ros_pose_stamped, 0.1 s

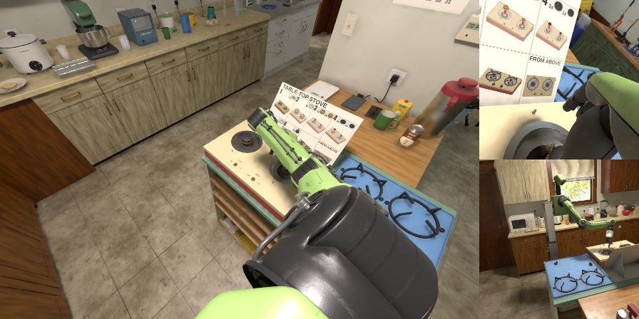R 369 -596 1008, -7 -9 -99, -71 -70 11, 72, tips 15 -12 123, 15 106 124, 6 44 74, -10 40 66. Base. Head -45 50. Camera 101 -55 1632, 46 -45 -76, -71 -71 0
pose: {position: {x: 0.3691, y: -0.5957, z: 1.0080}, orientation: {x: 0.922, y: -0.384, z: -0.017, w: 0.054}}
gripper: {position: 0.0720}
thumb: {thumb_x: 0.0149, thumb_y: -0.0123, thumb_z: 0.1230}
index: {index_x: 0.0154, index_y: 0.1057, index_z: 0.1237}
middle: {middle_x: 0.0060, middle_y: 0.0436, middle_z: 0.0744}
ring: {ring_x: -0.0098, ring_y: 0.0398, ring_z: 0.0660}
base: {forward: 0.0000, left: 0.0000, turn_left: 0.000}
head: {pan: -0.783, tilt: 0.871}

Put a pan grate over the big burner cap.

pose: {position: {x: 0.3681, y: -0.5953, z: 1.0087}, orientation: {x: 0.922, y: -0.384, z: -0.015, w: 0.053}}
gripper: {position: 0.0722}
thumb: {thumb_x: 0.0150, thumb_y: -0.0118, thumb_z: 0.1233}
index: {index_x: 0.0153, index_y: 0.1060, index_z: 0.1238}
middle: {middle_x: 0.0059, middle_y: 0.0434, middle_z: 0.0749}
ring: {ring_x: -0.0098, ring_y: 0.0402, ring_z: 0.0657}
base: {forward: -0.0269, left: 0.0000, turn_left: 0.000}
